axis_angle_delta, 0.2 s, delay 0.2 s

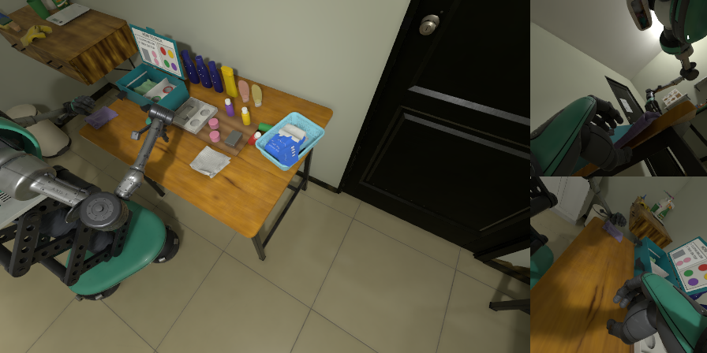R 439 -308 807, 3 7 -100, 25 97 8, 28, tips 15 26 124, 21 68 125, 4 68 126, -12 69 122, -28 70 109. L 450 216 718, 10 -96 -25, -3 25 -97, 40, tips 15 -19 125, 21 -74 125, 4 -74 125, -13 -75 122, -28 -77 109. Base. Camera 98 -1014 1528, 42 30 -86, 47 -88 -7

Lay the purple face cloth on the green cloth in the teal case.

right position: 0.9 -7.9 -0.8; rotation: -0.52 0.28 0.81 2.6; thumb: 0.0 0.0 0.0; index: 0.0 0.0 0.0; middle: 0.0 0.0 0.0; ring: 0.0 0.0 0.0; little: 0.0 -0.1 0.0
left position: 0.1 -0.7 0.0; thumb: 0.0 -0.1 -0.1; index: 0.0 0.0 0.0; middle: 0.0 0.0 0.0; ring: 0.0 0.0 0.0; little: 0.0 0.0 0.0
base: 0.0 0.0 0.0
